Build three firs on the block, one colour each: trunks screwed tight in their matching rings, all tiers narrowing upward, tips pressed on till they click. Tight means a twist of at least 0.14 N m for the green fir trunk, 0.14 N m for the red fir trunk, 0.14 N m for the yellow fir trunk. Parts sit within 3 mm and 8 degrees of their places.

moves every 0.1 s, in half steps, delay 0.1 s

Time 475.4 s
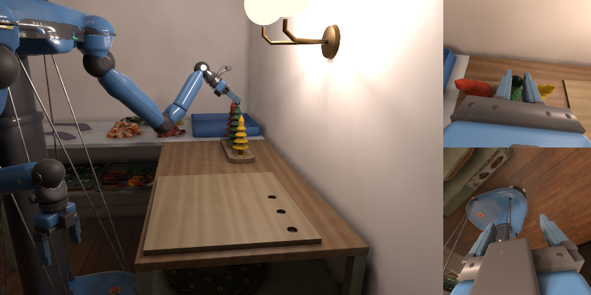C517 R391630432500600500469500405094e316582457 L522553622577564501501500400025e434572586

hold
hold
L500508500
L500516500
L500520500
L500524500500500502500
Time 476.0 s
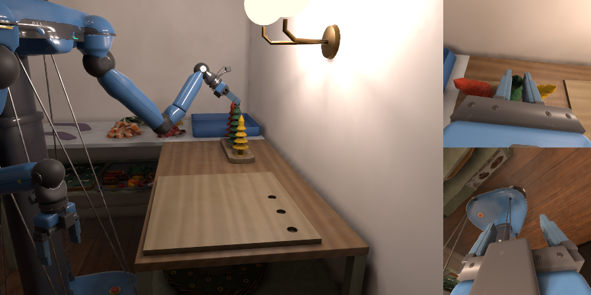C517 R390630432500600500469500405094e316582457 L522554622577563501501500400025e433573585

hold
L502514500
hold
hold
L502508500
L502504500
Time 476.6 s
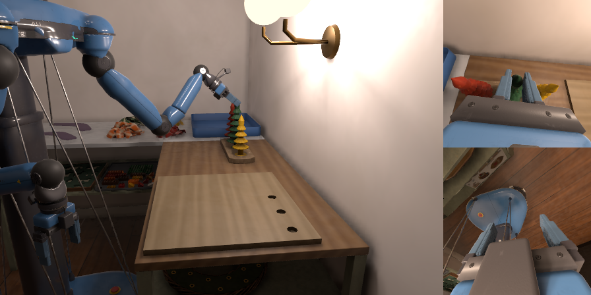C517 R390630432500600500469500405094e316582457 L522555622577564501501500400025e433574585

L502498500
L502496500
L500494498
hold
hold
L500494500500500498517
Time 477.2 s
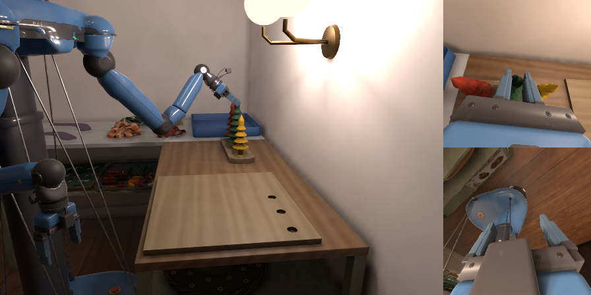C517 R391630432500600500469500405094e316582457 L522555622576565501501500400025e433573585

hold
hold
hold
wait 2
L498502500
L490496500
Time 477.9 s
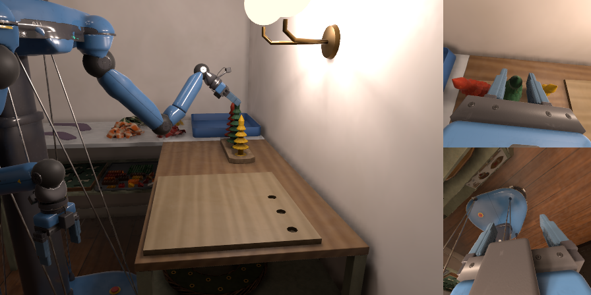C517 R391630432500600500469500405094e316582457 L522554622577564501501500400042e433573585

L476488500
L458480498
L440476500
L424484500
L412494500
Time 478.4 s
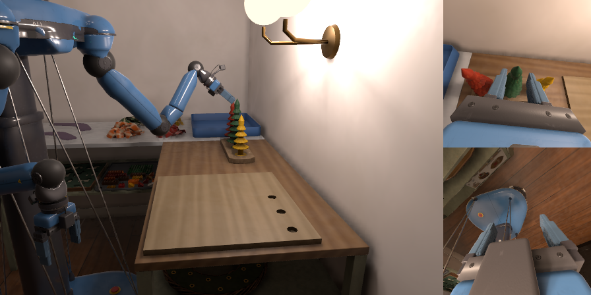C517 R391630432500600500469500405094e316582457 L511550622577564501501500400042e428575587

L410502498
L420506498
L442506500
L464504500
L484502500
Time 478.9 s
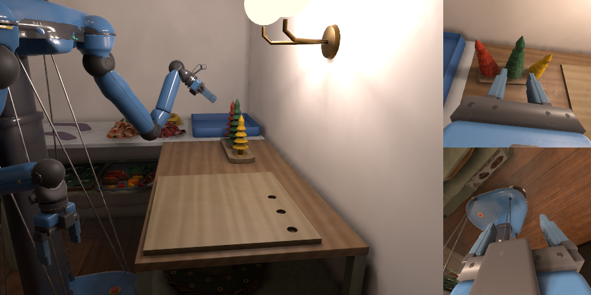C517 R390630432500600500469500405094e316582457 L491551622577564501501500400042e418580587

hold
L500500500
hold
hold
hold
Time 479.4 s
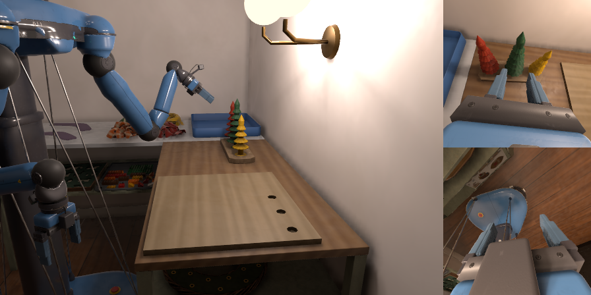C517 R391630432500600500469500405094e316582457 L490551622577564501501500400042e418580587

hold
hold
hold
hold
hold
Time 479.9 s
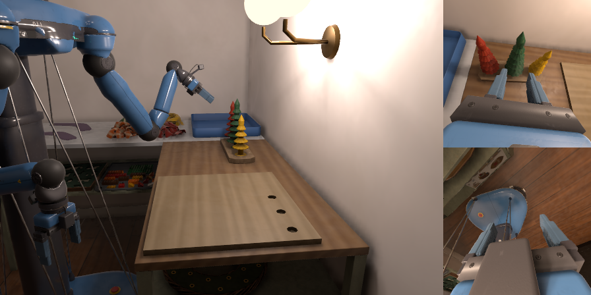C517 R391630432500600500469500405094e316582457 L490551622577564501501500400042e418580587

done
